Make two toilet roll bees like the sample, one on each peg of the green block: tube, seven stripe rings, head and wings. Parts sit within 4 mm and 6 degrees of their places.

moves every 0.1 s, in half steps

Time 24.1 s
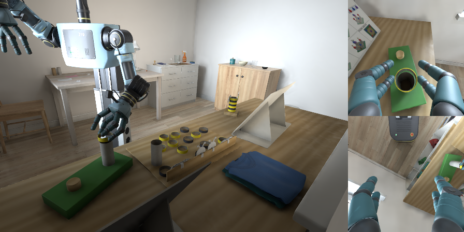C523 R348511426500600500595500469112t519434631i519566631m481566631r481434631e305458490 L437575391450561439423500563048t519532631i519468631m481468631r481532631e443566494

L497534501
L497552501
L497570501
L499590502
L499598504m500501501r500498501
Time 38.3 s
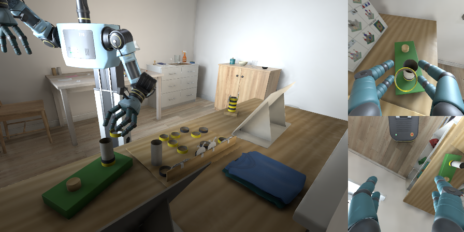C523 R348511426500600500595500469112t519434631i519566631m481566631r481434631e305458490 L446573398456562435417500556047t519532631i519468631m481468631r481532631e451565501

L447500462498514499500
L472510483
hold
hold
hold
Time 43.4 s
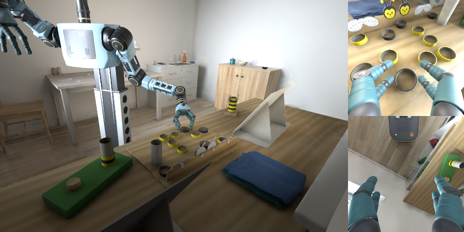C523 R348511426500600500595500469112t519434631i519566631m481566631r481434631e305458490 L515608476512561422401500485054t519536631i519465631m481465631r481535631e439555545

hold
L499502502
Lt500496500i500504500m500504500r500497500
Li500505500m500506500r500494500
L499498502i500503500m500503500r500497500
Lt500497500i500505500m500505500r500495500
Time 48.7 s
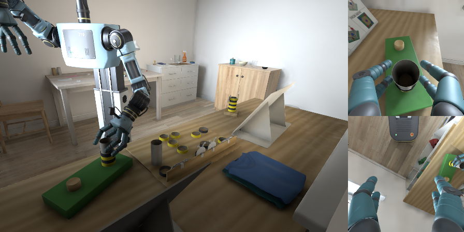C523 R348511426500600500595500469112t519434631i519566631m481566631r481434631e304458490 L438590393451562438422500562056t519537631i519464631m481464631r481537631e452564501

L555486572500494500500r500501500
L571500594500490500500
L582514607500486500500
L587520611500486500500
L589522612500486500500
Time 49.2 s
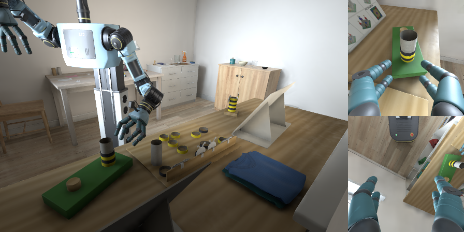C523 R348510426500600500595500469112t519434631i519566631m481566631r481434631e305458490 L454591412456562435417500556058t519537631i519463631m481463631r481537631e453563518

L589522612500486500500
L589522612500486500500
L588522614500486500500
L588522614500486500500
L588522614500486500500
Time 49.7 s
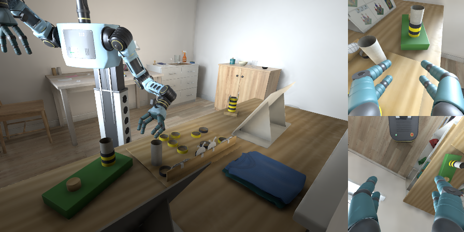C523 R348511426500600500595500469112t519434631i519566631m481566631r481434631e305458490 L472595435463561430412500547058t519537631i519463631m481463631r481537631e450558536

L589522612500486500500
L584522606500486500500
L568528584500488500500
L545532558
L521526532
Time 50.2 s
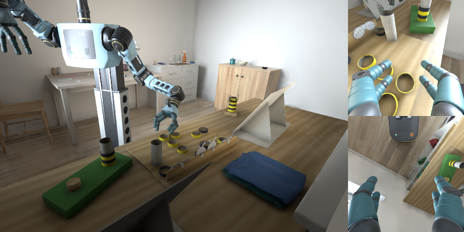C523 R348511426500600500595500469112t519434631i519566631m481566631r481434631e305458490 L487601453468561427408500540058t519537631i519463631m481463631r481537631e448554543

L508514513501498498500
L501502504
hold
hold
hold
L496512499t500497500i500504500m500504500r500496500
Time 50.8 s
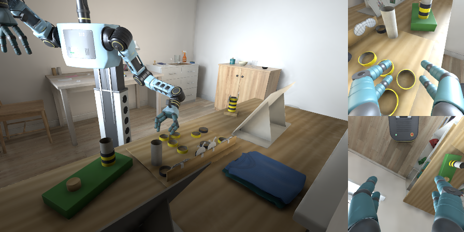C523 R348511426500600500595500469112t519434631i519566631m481566631r481434631e305458490 L488602454469561427408500539058t519537631i519463631m481463631r481537631e448554543

L495526496t500494499i500509499m500509499r500491499
L494534494t500498500i500503500m500503500r500497500
L495534496t500501500i500498500m500498500r500502500
L497522497
hold
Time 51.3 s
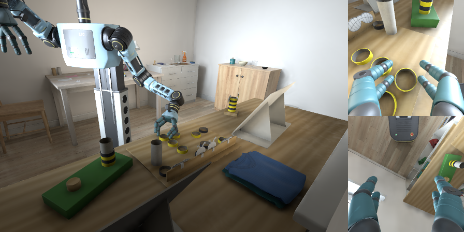C523 R348511426500600500595500469112t519434631i519566631m481566631r481434631e305458490 L487608453469561427408500539052t519535631i519466631m481466631r481534631e447556541

hold
Lt500499500i500501500m500501500r500499500
Lt500496500i500506500m500506500r500494500
Li500504500m500504500r500496500
Lt500497500i500505500m500505500r500495500
L497494501t500494499i500509499m500509499r500491499
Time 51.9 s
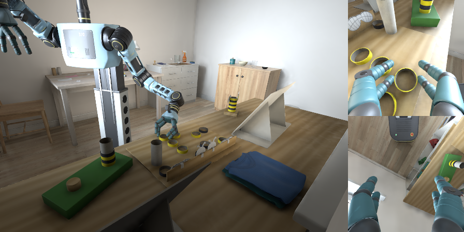C523 R348511426500600500595500469112t519434631i519566631m481566631r481434631e305458490 L487608453469562427408500539048t519532631i519468631m481468631r481532631e447556541

L494472498t500500501i500499500m500501500r500499500
L487448489t500501500i500498500
L469428465500502500500i500496501m500499500r500501500
L448422438500504500500t500501500
L431428418500506500500
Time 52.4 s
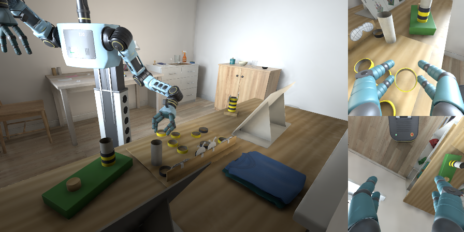C523 R348511426500600500595500469112t519434631i519566631m481566631r481434631e305458490 L483599448469562428408500540046t519531631i519469631m481468631r481532631e448555542

L422436407497508501500
L417442403497508501500
L416442400497508501500
L416442400498506499500e515524438
L417444403500506500500e516526428
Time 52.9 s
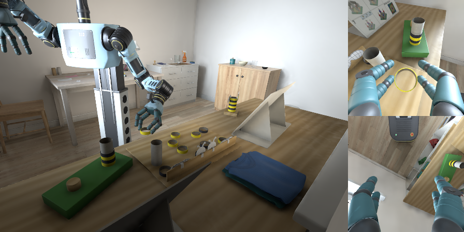C523 R348511426500600500595500469112t519434631i519566631m481566631r481434631e305458490 L466586427465562430410500545047t519532631i519468631m481468631r481532631e451558534

L417444403500506500500m500501500
L417444403500508500500r500499500
L418442401
L418442401498506499500
L417446403497506501500
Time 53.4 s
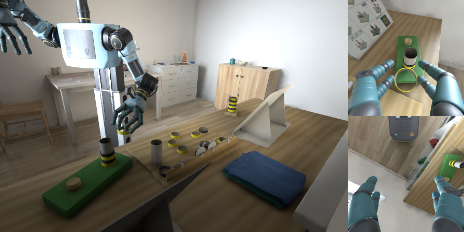C523 R348511426500600500595500469112t519434631i519566631m481566631r481434631e305458490 L449575405462562432413500548047t519532631i519468631m481468631r481532631e455563515

L422454408497506501500
L440484431497506501500
L463516459
L482526484500502500500
Lm500502500r500499500
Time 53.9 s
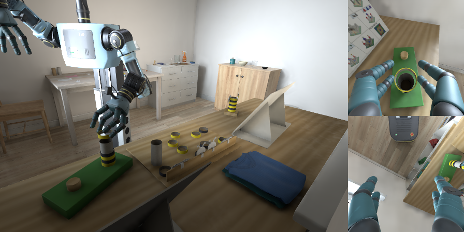C523 R348511426500600500595500469112t519434631i519566631m481566631r481434631e305458490 L437572391459561432414500551047t519532631i519468631m481468631r481532631e454563501

L497504501
hold
L499500502
Lr500498500
hold
L501502504
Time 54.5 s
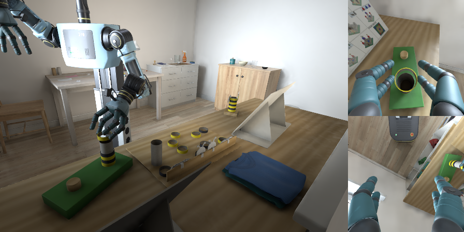C523 R348511426500600500595500469112t519434631i519566631m481566631r481434631e305458490 L437573391459562433414500552047t519532631i519468631m481468631r481532631e454563501

L501510504
L501518504m500501500
L499524502
L499530502
L499542502r500499499
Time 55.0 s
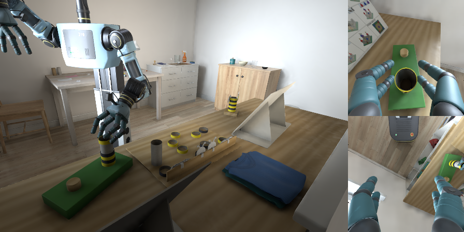C523 R348511426500600500595500469112t519434631i519566631m481566631r481434631e305458490 L437578391459562433414500552047t519532631i519468631m481468631r481532631e454564502

L499550504
L499552504
L499540504t500504500i500496500m500496500r500503500
L499524502r500504500
Lm500496500r500504500
